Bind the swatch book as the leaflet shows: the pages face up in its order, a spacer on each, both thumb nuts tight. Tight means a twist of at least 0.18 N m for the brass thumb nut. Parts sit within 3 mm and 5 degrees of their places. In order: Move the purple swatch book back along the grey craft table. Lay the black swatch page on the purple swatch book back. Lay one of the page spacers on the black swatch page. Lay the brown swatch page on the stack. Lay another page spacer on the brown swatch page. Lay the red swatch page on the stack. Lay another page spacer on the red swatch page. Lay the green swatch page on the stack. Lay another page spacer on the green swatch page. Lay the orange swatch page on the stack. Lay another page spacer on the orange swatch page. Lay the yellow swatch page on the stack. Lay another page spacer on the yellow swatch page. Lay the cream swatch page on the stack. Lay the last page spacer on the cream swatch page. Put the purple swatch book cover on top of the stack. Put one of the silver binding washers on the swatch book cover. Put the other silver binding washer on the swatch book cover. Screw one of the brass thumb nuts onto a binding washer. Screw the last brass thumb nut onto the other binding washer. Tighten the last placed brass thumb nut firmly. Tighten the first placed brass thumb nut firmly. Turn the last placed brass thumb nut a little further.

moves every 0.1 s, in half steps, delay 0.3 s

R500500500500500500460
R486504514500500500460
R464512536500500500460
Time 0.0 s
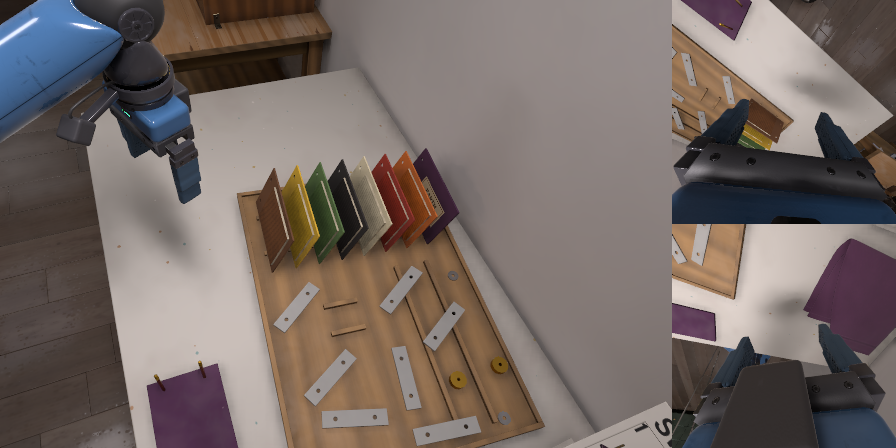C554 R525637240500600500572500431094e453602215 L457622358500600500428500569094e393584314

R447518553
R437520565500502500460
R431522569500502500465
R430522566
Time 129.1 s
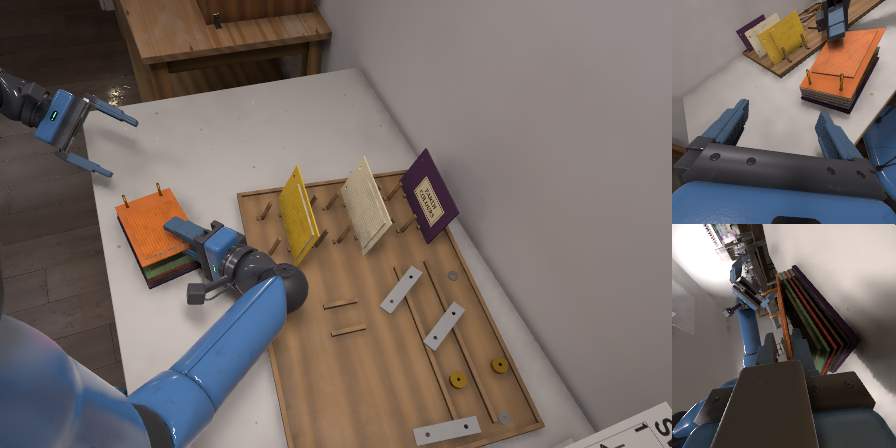C554 R450671368418520554511597481025e461627273 L422668409591537480463549421094e365624344

R533498442
R538500448497500497500
R543502462490500486500
R555502475485498476500
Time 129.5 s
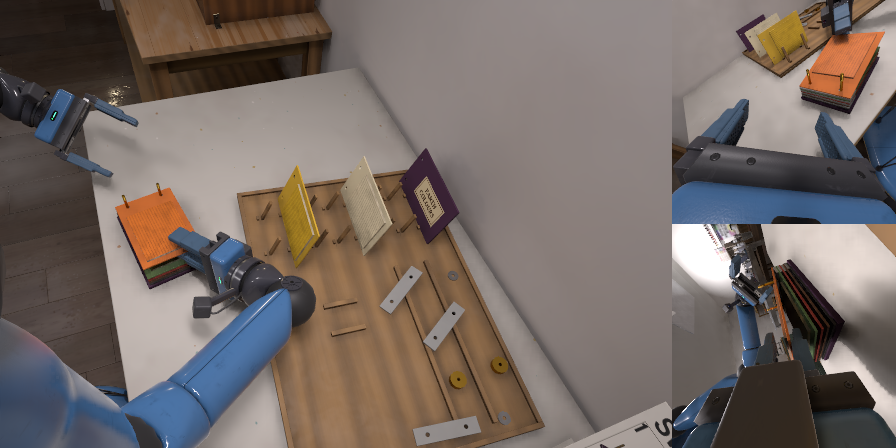C554 R454671360418520554511597481025e458627269 L422668409591537480463549421094e365624344

R571500485482498472500
R583500493481500470500
R588500497480500467500
R596498498480500467500
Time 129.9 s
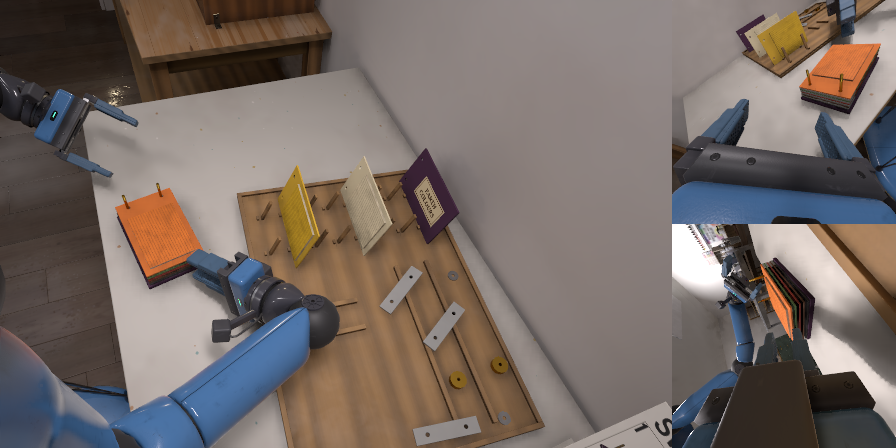C554 R466671352422534552523593473025e458627269 L422668409591537480463549421094e365624344

R598498499480502467500
R600498499480502467500
R602498500482502468500
R602498500482502468500
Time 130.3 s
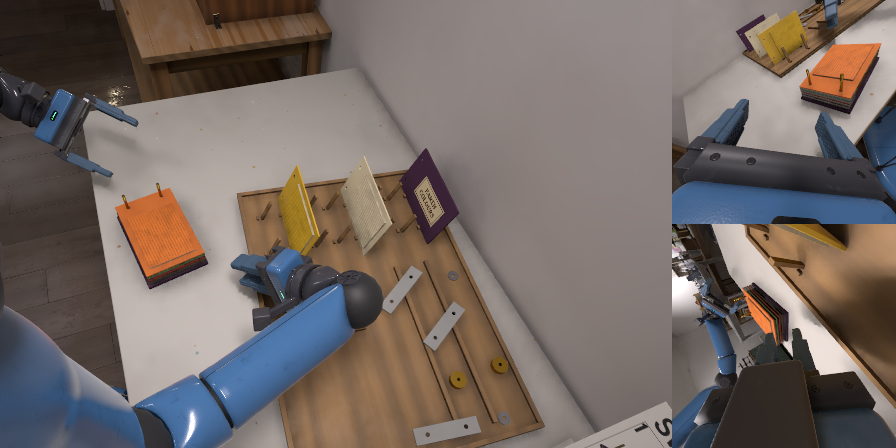C554 R486671351433559545544580460025e465626275 L422668409591537480463549421094e365624344

R601498502482502466500
R599496503482502466500
R598496505482502466500
R595496506482502466500
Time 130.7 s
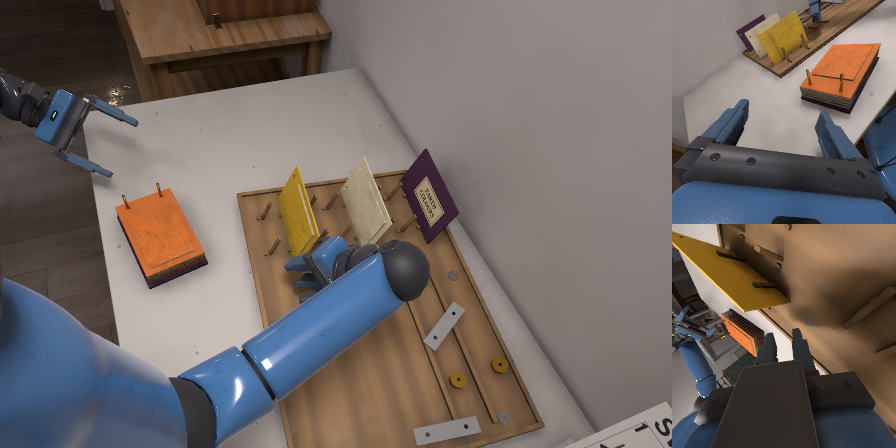C554 R508671351451579536560561449025e474625282 L422668409591537480463549421094e365624344

R593496507482502466500
R588494508482502466500
R584494508484502467500
R574494507484502467500
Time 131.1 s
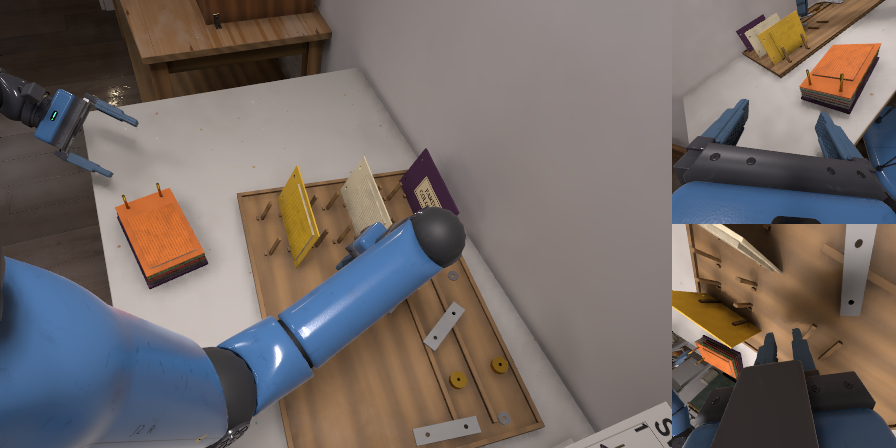C554 R530671352473593525572537441025e483621289 L422668409591537480463549421094e365624344

R563494503482502466500
R544502503487500472500
R523514502493500483500
R508516501497500490500
